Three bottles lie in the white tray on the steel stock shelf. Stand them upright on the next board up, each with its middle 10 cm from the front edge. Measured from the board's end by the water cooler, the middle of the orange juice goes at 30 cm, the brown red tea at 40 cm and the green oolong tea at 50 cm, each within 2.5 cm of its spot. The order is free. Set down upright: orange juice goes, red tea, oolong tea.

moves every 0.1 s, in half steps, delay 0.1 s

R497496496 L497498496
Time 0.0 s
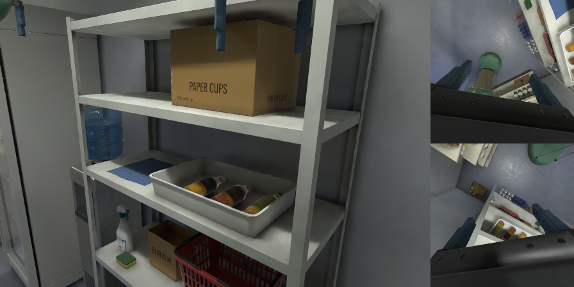C515 R520491358500600500401500489110e400447391 L346477461500600500599500511110e257443371

R497508505501498496500 L495498497
R496526515504494487497
R495546525505490479500
R496558531506486473500e448530530
R497568539508482469500e440532531
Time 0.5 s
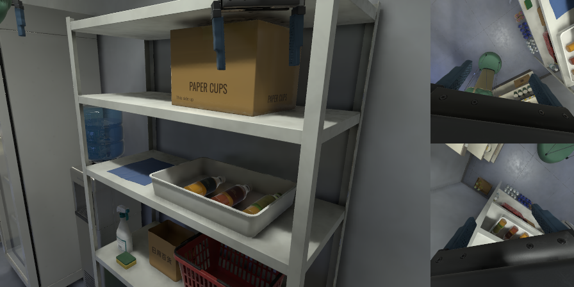C515 R520498362510599502402510485107e396450393 L346477461500600500599500511110e257443371

R498578543507480465497e436538533
R500580540505482463500e435546538
R500584542501482462500e433552538
R500582544498480460500
R503580546495480462497
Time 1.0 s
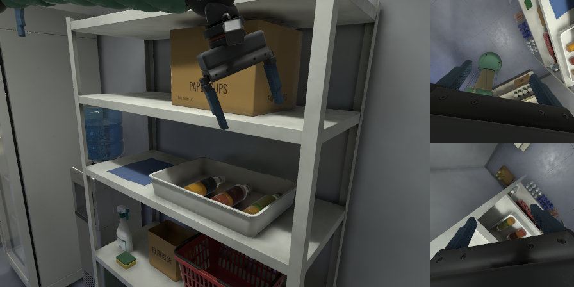C515 R521520374539591509414540469104e380457400 L346477461500600500599500511110e257443371

R503580546493480463500
R503578548489480463500
R505576550485478464500e459564540
R506574554483478466500
R508570553481478468500
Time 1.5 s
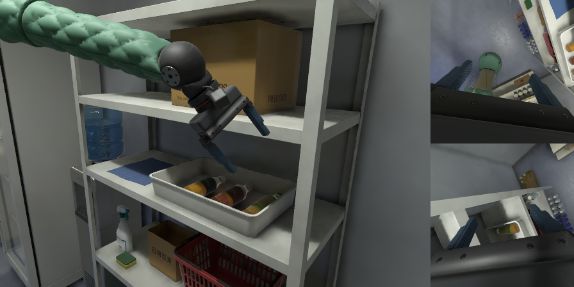C515 R523541387565575510438560449101e369470408 L346477461500600500599500511110e257443371

R508570553480476471497
R510566555480474473500
R512560555480472475500
R512556555481470477500
R512554553479468477500
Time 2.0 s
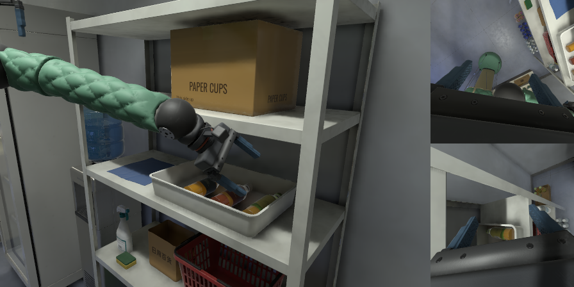C515 R526559402579560514467560427098e364496422 L346477461500600500599500511110e257443371

R511548551481468478500e491654538
R511544549481466480497e496640527
R509542549481464482500
R509538549481464482500
R509536549482464484500
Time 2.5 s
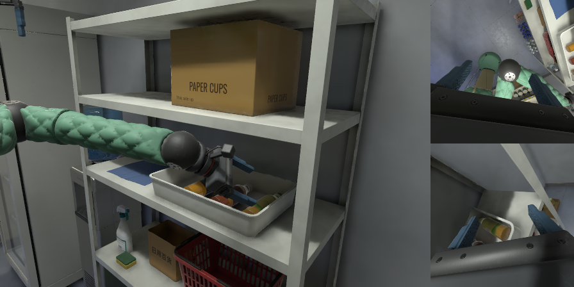C515 R530572416582550528501548412095e364533431 L346477461500600500599500511110e257443371

R509534549482464486500
R509530547480464487500e516590502
R507528548478464487497
R504524546476466489500
R504524546475466491500
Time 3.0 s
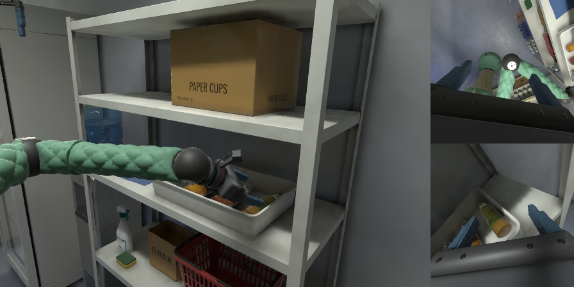C515 R532581430576548544534529411092e369559433 L346477461500600500599500511110e257443371

R504518544475468493500e524544499
R502520544473468496496e522536499
R502516544473468496500e526532498
R503516546471466496500e530528500
R502514542473470498500
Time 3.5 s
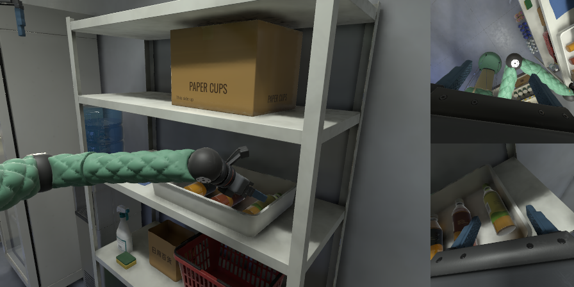C515 R534587442564557552560505420088e376571432 L346477461500600500599500511110e257443371

R499512538476474499500
R500506528482480499500
R499506522486484500497
R498502512492490499497
R498496502496494501497
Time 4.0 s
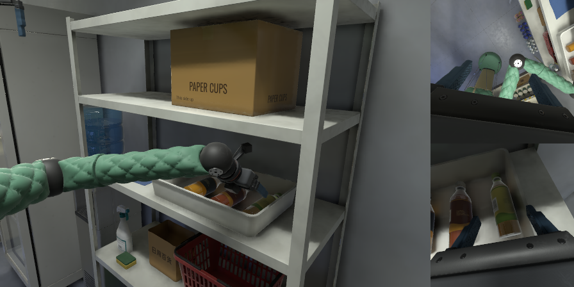C515 R535591451554566552574492434087e382574432 L346477461500600500599500511110e256443371

R498494498500498500500
R499494496
hold
hold
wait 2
R497496496
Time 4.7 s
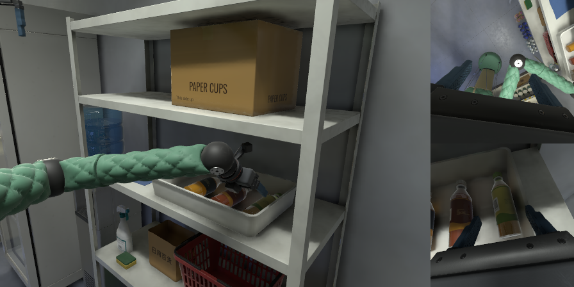C515 R535591451553566553575491435085e383575432 L346477461500600500599500511110e257443371

R497494496
R495492495
hold
hold
hold
R510506511496502503497
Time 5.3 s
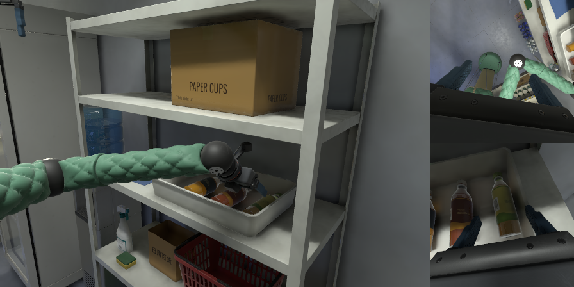C515 R535590451553566553575491435085e382574432 L346477461500600500599500511110e256443371

R522518527491502507494
R532532538484502512500
R534544542478502515500
R531552536473500520500
R525554531471500522497
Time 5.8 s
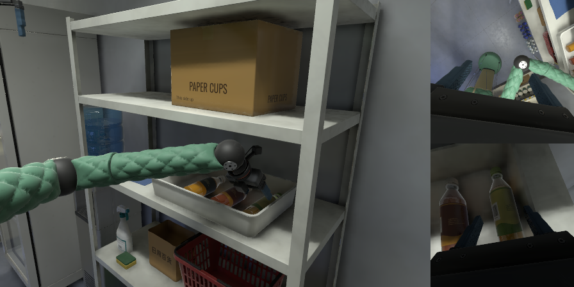C515 R542599459547578542575490435079e390574433 L346477461500600500599500511110e257443371

R517552522471500522500
R508548515473500522500
R501540506475500520500
R494532503480500515500
R492526501486500512500
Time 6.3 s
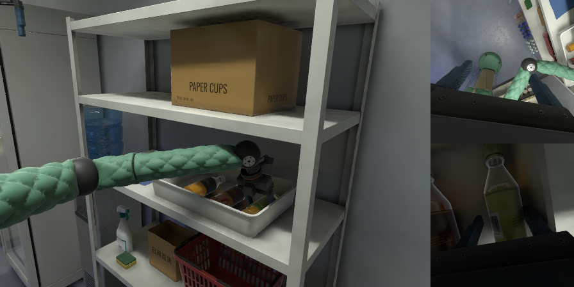C515 R546612464530593521577489437076e404573433 L346477461500600500599500511110e256443371

R492516501491500509500
R496504499
R497498496498500500500
hold
R497494496500500500467
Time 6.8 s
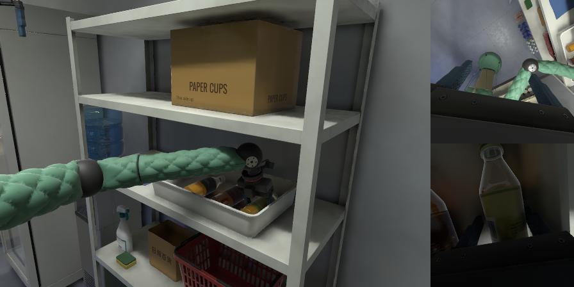C515 R545616465525596515578489438076e407574432 L346477461500600500599500511110e256443371

hold
hold
hold
hold
hold
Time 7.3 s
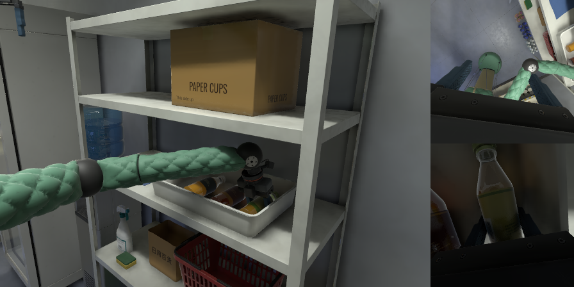C515 R545616465525596515578489438054e407574432 L346477461500600500599500511110e256443371

hold
R496492501497500494500
R494484503494498487500
R491474505493498479500
R488464504490498475500
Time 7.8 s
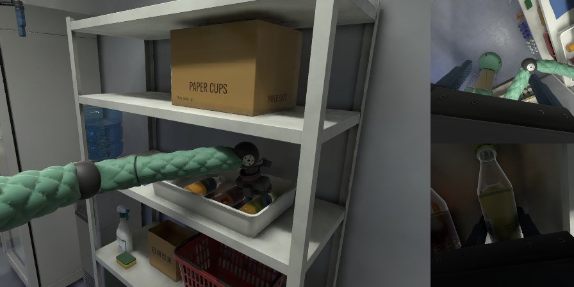C515 R545615466530594512577483439053e405576432 L346477461500600500599500511110e256443371

R486456504488500469500
R487448506485500468500
R487450506488498469500
R487456506490498475500
R492472503494500485500
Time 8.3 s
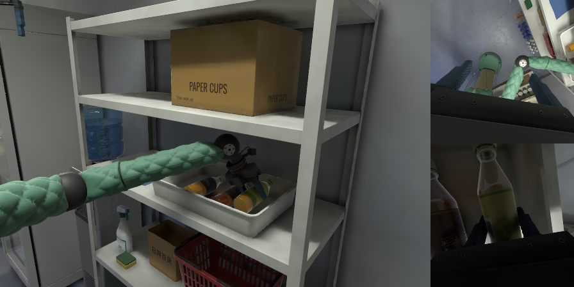C515 R542605468554584503570457443053e395584430 L345477461500600500599500511110e256443370

hold
R499494496500500498500
hold
L495496495
hold
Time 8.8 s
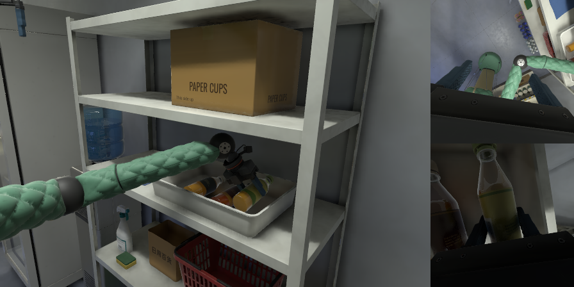C515 R542603468558582501568453444053e393587430 L346477461500600500599500511110e256443371

R495492497
R494486499497500496500
R490474501494500487500
R484460502491500479500
R478448503490500471500
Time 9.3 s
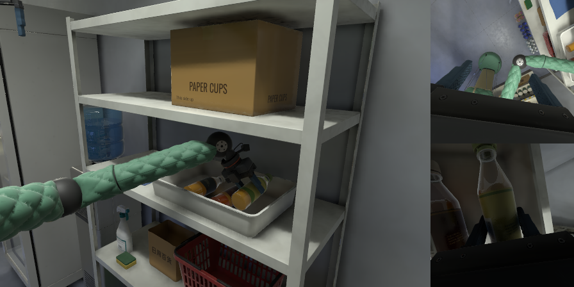C515 R540601469562578499565447445053e391589429 L346477461500600500599500511110e256443370

R472440500489502467500
R461436497489502463500
R450436491491502463500
R433436481493504463500
R419442469497504464500
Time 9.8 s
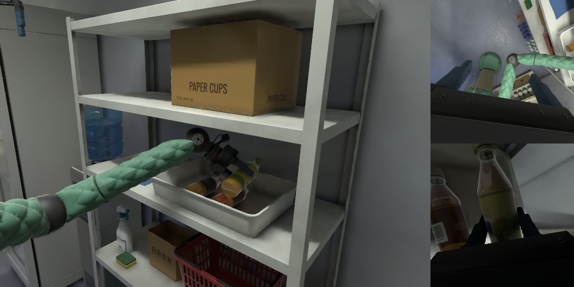C515 R531587469582556491546426451053e381600424 L346477461500600500599500511110e256443370

R407452459502504469500
R402464451505502475500
R400472448509502480500
R401478445512502486500e435562441
R401480443515500490500e468588430
